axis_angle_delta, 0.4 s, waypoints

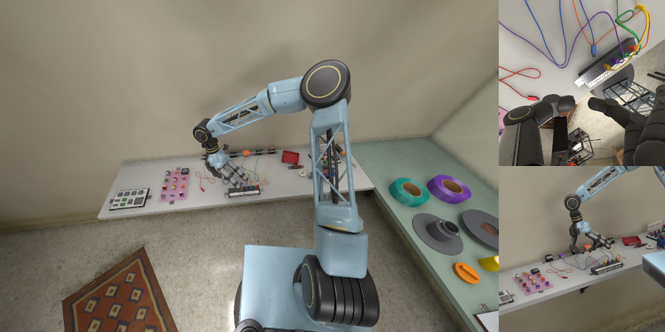R 514 373 122, -17 -17 -97, -43 -87 23, 20, tips 0 -23 158, 30 125 157, 0 20 160, -30 124 157. Camera 17 208 831, 64 4 -77, 6 -100 0

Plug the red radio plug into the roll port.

position: 0.2 6.5 -0.8; rotation: 0.09 0.21 0.97 25.3; thumb: 0.0 0.0 0.0; index: 0.0 0.0 0.0; middle: 0.0 0.0 0.0; ring: 0.0 0.0 0.1
